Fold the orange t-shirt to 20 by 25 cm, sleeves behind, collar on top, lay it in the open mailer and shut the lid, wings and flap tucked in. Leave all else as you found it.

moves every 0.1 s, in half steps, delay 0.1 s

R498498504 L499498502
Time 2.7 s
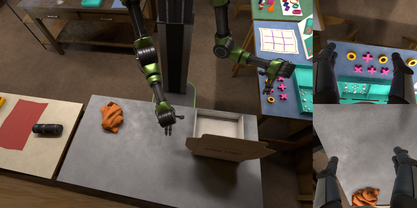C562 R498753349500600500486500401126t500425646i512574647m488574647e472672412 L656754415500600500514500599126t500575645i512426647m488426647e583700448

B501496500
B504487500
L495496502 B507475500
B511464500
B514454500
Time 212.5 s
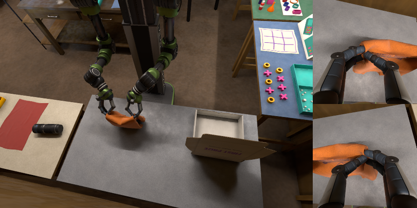C562 R404734359495574433401507515000t500496641i512507644m488507645e392718483 L445734353485574434401493515000t500505641i512493644m488492644e501718465

R492522441503500499500 L492524439504500500500
R492528441507500499500 L493528442507502499500
R491532443509500500500 L493532444507502499500
R493534444509500500500 L493534444510500498500
R493536444510498498500 L493536444510500498500
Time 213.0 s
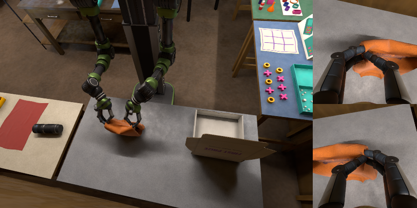C562 R402740347495577436401507515000t500496641i512507644m488507645e391718471 L443740341485577437401493515000t500505641i512493644m488492644e497718454

R492536446510498498500 L493536444510500498500
R492536446510498498500 L492538446510502498500
R493540448512500499500 L493540448512502499500
R494542451512500499500 L494542451512500499500
R493546453512500499500 L495544454513500499500
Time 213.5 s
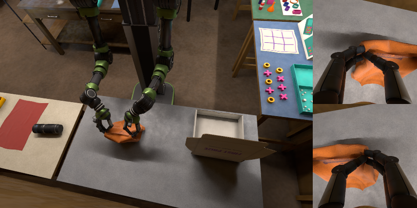C562 R400748335497581442401507515000t500496641i512507644m488507645e390716457 L441748329486581444401494515000t500505641i512493644m488492644e493715441

R493546453512500499500 L495546454513500499500
R493546453513498499500 L495546454513500499500
R493546453513498499500 L493546453512502499500
R494548455514498498500 L494548455512502497500
R493550457512500497500 L493550457512502497500
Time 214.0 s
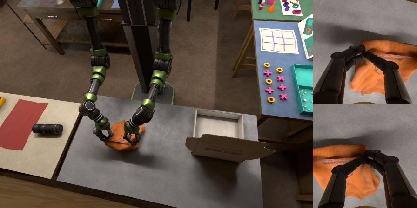C562 R399759325498587450401506515000t500496641i512507644m488507645e389711444 L439758319487586451401493515000t500505641i512493644m488492644e490710428

R494552460512500497500 L494552460514500498500
R495552463513500499500 L495552463513500499500
R495548467512500499500 L495548467512500499500
R497544472512498499500 L498544471512500499500
R497534479 L499534478
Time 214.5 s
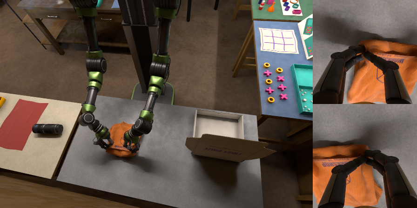C562 R398770317500591458401507515000t500496641i512507644m488507645e387703429 L438770311488591460401493515000t500505641i512493644m488492644e486702413

R498524486507500499500 L499524484507500499500
R499514493 L499514493
hold
hold
hold
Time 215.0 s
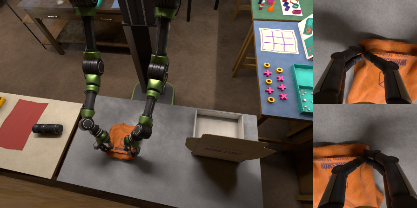C562 R397774314501592462401507515000t500496641i512507644m488507645e387697421 L438774308488592464401493515000t500505641i512493644m488492644e484695405

hold
hold
hold
L501496503
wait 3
R498498504t500513493i500488494m500487494 L503498503t500486493i500513494m500513494
R497500503t500510495i500491496m500489495 L504498502t500488494i500511495m500511495
R494500504502500501500t500506498i500494498m500493497 L505500502502500501500t500493497i500507497m500507497
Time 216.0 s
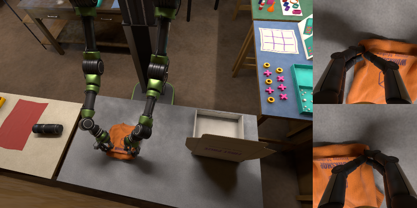C562 R397774314500592462401507515000t500496641i512507644m488507645e386697420 L438774308488592464401493515000t500505641i512493644m488492645e484695405

R494500504t500495502i500502500m500502500 L506500501t500504501i500498500m500498500
R495500502503498499500t500487504i500508502m500509502 L508500501t500511504i500492502m500492502
R495500502 L507500503503500499500t500512504i500491502m500492502
R495500502t500487502i500510501m500510501 L507500503t500513503i500490502m500490502
R494500504502500501500t500495501i500505501m500505501 L505500502t500506501i500494501m500495501
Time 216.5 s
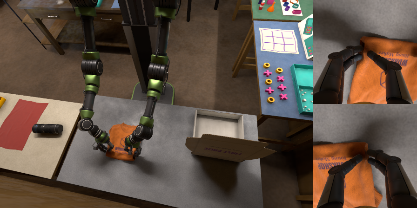C562 R396775314501593463401507515013t500485645i512514646m488514646e386695419 L439775307488593465401493515014t500516645i512485646m488485646e484694404

R494500504t500494500i500507500m500507500 L505500502t500506500i500494500m500494500
R494500504502500501500m500504500 L505500502502502501500t500503500
R494500504503500499500t500494500i500506500m500506500 L508500501t500505500i500494500m500494500
R494498504 L508500501503500499500i500496500m500496500
R495492506i500503500 L507492503
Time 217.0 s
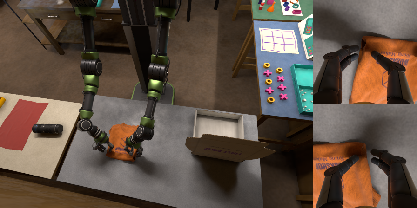C562 R395776314501594465401507515030t500476645i512523647m488523647e385695418 L440775307488593466401493515031t500524646i512477647m488477647e485693402

R494480508 L508480506
R492466514 L512464512
R491452520 L517452516
R489442530 L522442525
R489438539 L525436533
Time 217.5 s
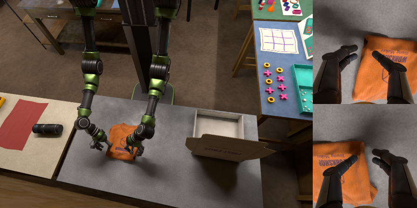C562 R393770316501594465401507515034t500474646i512525647m488525647e385697422 L442770309489594467401493515034t500526646i512475647m488475647e486697406

R489436548 L527436541497500501500
R489436552497500501500 L529438546
R490438555 L530440551
R492440556 L531440552498500499500
R492440556497500501500 L531440552498500499500
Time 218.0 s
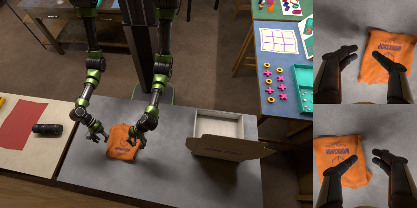C562 R391757326501593464401507515034t500474646i512525647m488525647e385706434 L448757317488593465401493515034t500526646i512475647m488475647e490705417

R492442556 L530440549
R492446551 L528444546497500501500
R492450547 L525450542
R494460537498500499500 L519462535
R496470529 L514470526
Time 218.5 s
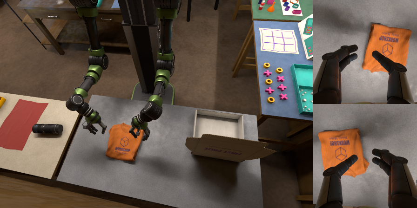C562 R389746336501593462401507515034t500474646i512525647m488525647e385711443 L454746326488592464401493515034t500526646i512475647m488475647e494710427

L509482515
R498490510
R500496504
L501498503
hold
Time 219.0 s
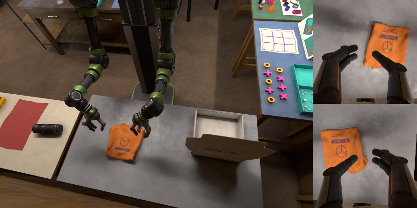C562 R389743339501592462401507515034t500474646i512525647m488525647e385712446 L455743328488592464401493515034t500526646i512475647m488475647e494711429

hold
R498506505502500501500 L504506506501500498500
R493516510505500502500 L507516510503500497500
R486530516509500504500 L512530517505500494500
R482540520510500507500 L519540522509500491500
R478552523512500508500 L523552526511500490500
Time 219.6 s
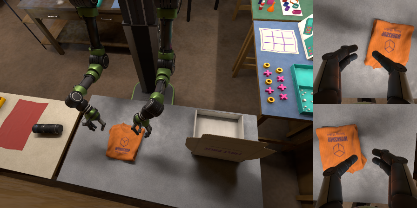C562 R387747340500594465401505515034t500474646i512525647m488525647e385712446 L457746330490593466401495515034t500526646i512475647m488475647e495712430

R475560526516500507500 L526560529514500489500
R473566530518500508500 L527566532515500487500
R471568531518500508500 L529568533515500487500
R471568531517500510500 L529568533515500487500
R473568531518502508500 L529568533515500487500
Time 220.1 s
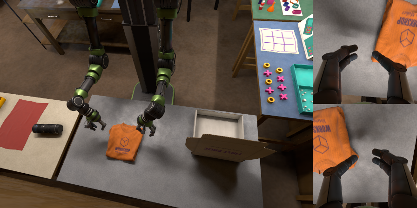C562 R382760346494597476401498515034t500474646i512525647m488525647e385712447 L462759336498597475401502515034t500526646i512475647m488475647e495713432

R479570526519502506500 L524570530517500488500
R487572523518502504500 L516572527518500490500
R497568516517500501500 L508570521518500495500
R502562514515500500500 L501564518515498496500
R507550510512500499500 L496550514510498498500
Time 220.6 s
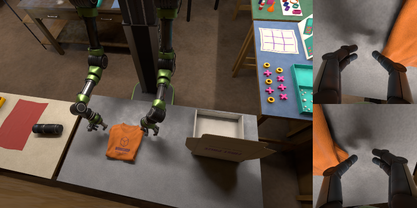C562 R379775350491599489401493515034t500474646i512525647m488525647e384711445 L466774341505599487401507515034t500526646i512475647m488475647e495712432

R510538507 L493536510
R509522504 L493520506
R510508502
R513500501 L495502502
R517500501 L495500502
